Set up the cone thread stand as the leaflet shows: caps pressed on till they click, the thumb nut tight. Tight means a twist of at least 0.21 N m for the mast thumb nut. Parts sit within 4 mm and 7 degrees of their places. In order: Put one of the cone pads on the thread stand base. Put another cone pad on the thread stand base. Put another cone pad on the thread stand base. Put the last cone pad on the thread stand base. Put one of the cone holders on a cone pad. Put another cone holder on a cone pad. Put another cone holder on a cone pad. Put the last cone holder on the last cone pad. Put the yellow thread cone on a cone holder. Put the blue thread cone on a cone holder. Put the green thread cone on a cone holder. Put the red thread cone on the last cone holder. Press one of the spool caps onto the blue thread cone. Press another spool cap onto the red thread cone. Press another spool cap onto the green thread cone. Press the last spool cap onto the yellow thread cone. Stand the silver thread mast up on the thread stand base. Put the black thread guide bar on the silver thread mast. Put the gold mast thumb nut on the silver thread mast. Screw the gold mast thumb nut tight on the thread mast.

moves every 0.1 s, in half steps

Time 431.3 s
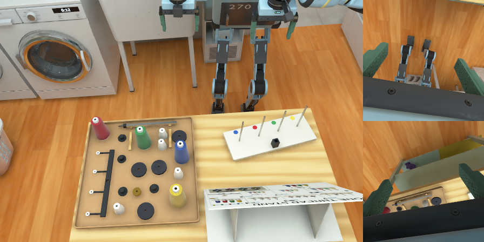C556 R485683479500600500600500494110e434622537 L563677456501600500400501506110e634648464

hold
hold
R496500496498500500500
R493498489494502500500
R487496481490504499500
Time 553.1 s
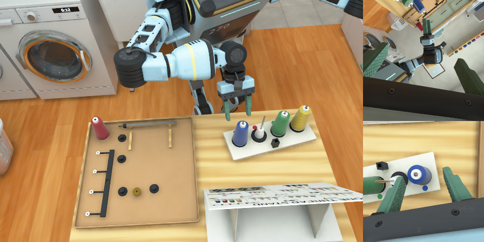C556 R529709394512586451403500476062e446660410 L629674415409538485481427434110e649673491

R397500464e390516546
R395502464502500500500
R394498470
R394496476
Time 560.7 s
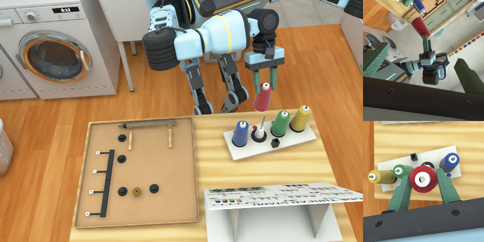C556 R553690407512587451403500476041e474644410 L629674415409538485480427434110e649673491

hold
hold
R506500476
R512502453502500498500
R512510453
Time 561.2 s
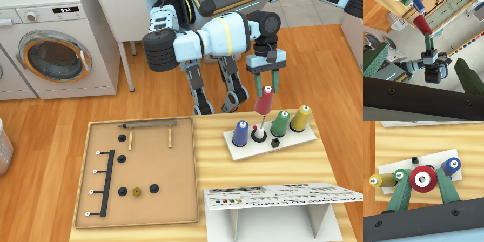C556 R554690403513587452403501476041e473645409 L629674415409538485480427434110e649673491

R509524467500500498500
R505550484
R500578496
R498596500e505540490
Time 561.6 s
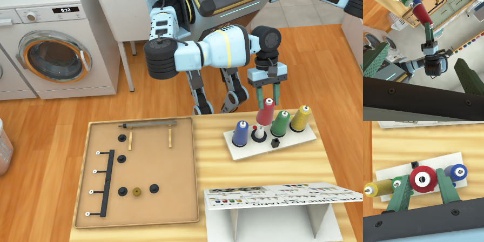C556 R555701398513587452403502476041e474652407 L629674415409538485480427434110e649673491

R498600500
R500582502
R500558502
R500544502
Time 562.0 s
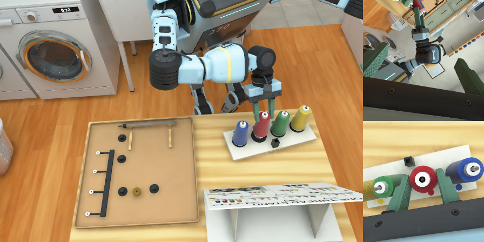C556 R555719398513587452403502476041e475660405 L629674415409538485480427434110e649674491

R500536500
R500520500
hold
hold
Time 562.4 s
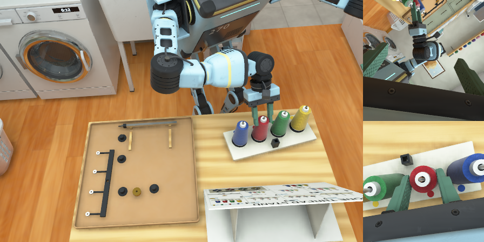C556 R555724398513587452403502476041e475663405 L629674415409538485480427434110e649674491

R500500500502498500517
hold
hold
hold
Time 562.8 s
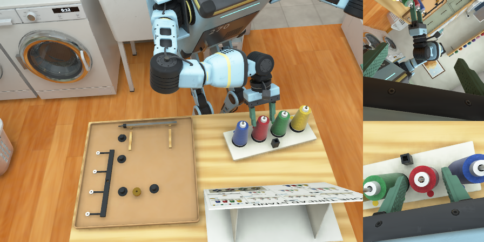C556 R555724398513587453403502476058e475663405 L629674415409538485480427434110e649674491

R497488510
R492466529
R489438533498502500500e497458508 Le498500500
R490410521498502502500e497442512
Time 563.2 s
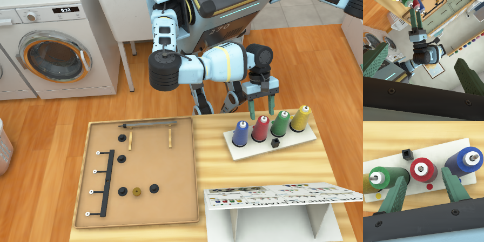C556 R554716403513587452403502476058e474658406 L629674415409538485480427434110e649674491

R472420498498500504478
R438462471
R416498451
R406520445
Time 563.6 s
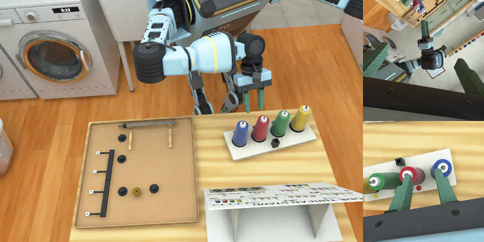C556 R543706398512586451403500476036e461654407 L629674415409538485481427434110e649674491

R406530445e392524518
R410532447
R410530449
R408532449502500500500
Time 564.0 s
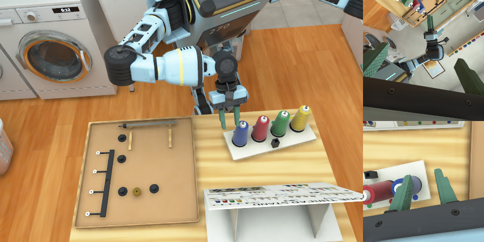C556 R522713386512586451403500476036e439661412 L629674415409538485481427434110e649674491

R408530447
R408532447e422524542
R410530447e432518545
R410530447e438520545
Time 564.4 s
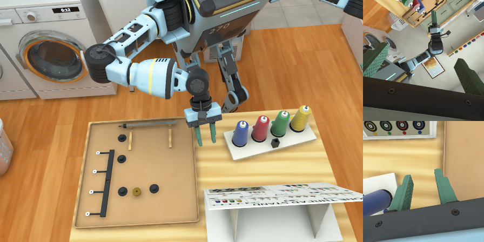C556 R502719374512587451403500476036e422666422 L629673415409538485480427435110e649674491

R408532447e444522546
R408530447e453518542
R408530447
R410530447
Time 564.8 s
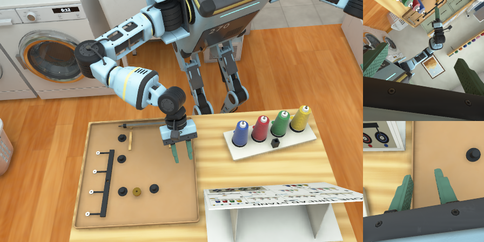C556 R484725364512587451403500476036e411671431 L629674415409538485480427434110e649674491

R408530447
R408530447500500500500
R418526451
R433522461
